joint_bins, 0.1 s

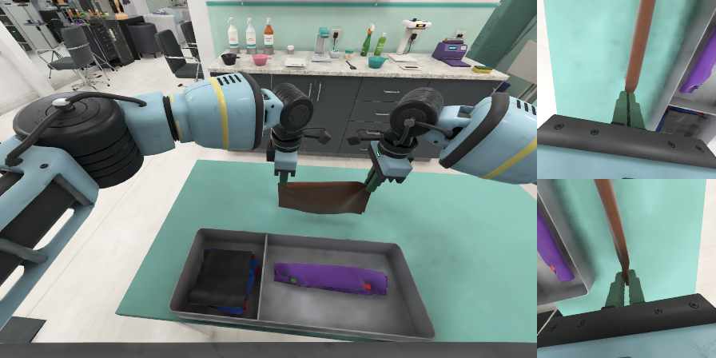R joints 109 50 -83 100 -94 93 -35, 520 -271 972, 5 0 -100, 99 -9 5, 9. L joints 120 1 -98 69 97 -84 -28, 540 -42 971, 3 0 -100, -100 9 -3, 2. Torso joints 435. Base. Head 0 46. Camera 178 -1 1347, 70 0 -72, 0 -100 0

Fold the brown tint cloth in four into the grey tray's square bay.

129 118 128 120 127 128 129 17 127 135 129 129 126 129 122 6 128 128 128 128 128 128
